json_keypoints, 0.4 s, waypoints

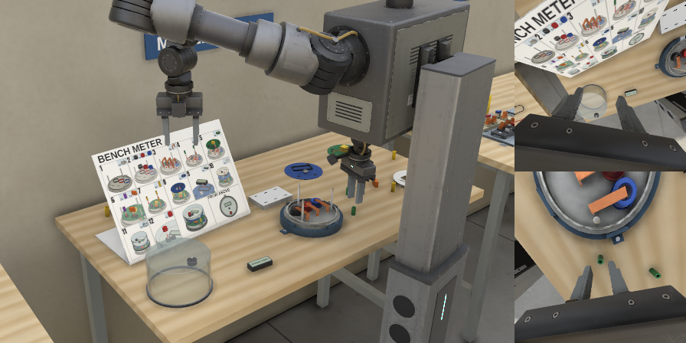R 195 -126 63, 0 0 -100, 94 -33 0, 29. L 431 340 318, 0 0 -100, -71 -71 0, 60. Base. Camera -636 1223 893, 61 -67 -43, -73 -68 1
{"right": {"points": [195.4, -126.0, 182.9, 172.4, -117.5, 62.9, 218.6, -133.8, 62.9]}, "left": {"points": [431.0, 339.7, 437.6, 402.5, 312.0, 317.5, 459.1, 368.6, 317.7]}, "base": [0.0, 0.0, 0.000]}

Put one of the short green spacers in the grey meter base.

{"right": {"points": [196.6, -126.1, 144.8, 173.5, -117.6, 24.8, 219.8, -133.6, 24.8]}, "left": {"points": [431.1, 339.8, 437.5, 402.6, 312.2, 317.4, 459.2, 368.7, 317.6]}}
